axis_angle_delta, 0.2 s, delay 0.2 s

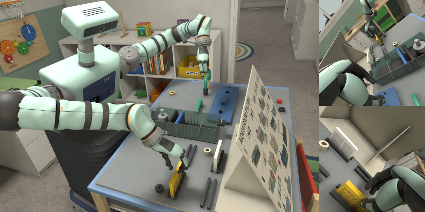R 616 -161 850, 0 0 -100, 98 18 0, 17, tips 13 25 105, 20 54 106, 5 54 105. L 520 246 961, 0 0 -100, -50 86 0, 16, tips 13 -19 104, 13 -60 105, 6 -37 62. Base. Camera 886 -554 1364, -52 68 -52, 83 55 -11

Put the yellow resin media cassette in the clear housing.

right position: 0.0 0.0 -2.0; rotation: 0.76 -0.64 0.11 0.1; gripper: 2.1; thumb: 0.0 -0.2 0.0; index: 0.0 0.3 0.0; middle: 0.0 0.2 0.0
left position: 0.0 0.0 0.0; rotation: -0.62 0.78 0.00 0.1; gripper: 1.7; thumb: 0.0 0.1 0.0; index: -0.1 -0.1 0.1; middle: 0.0 0.0 0.0
base: 0.0 0.0 0.0
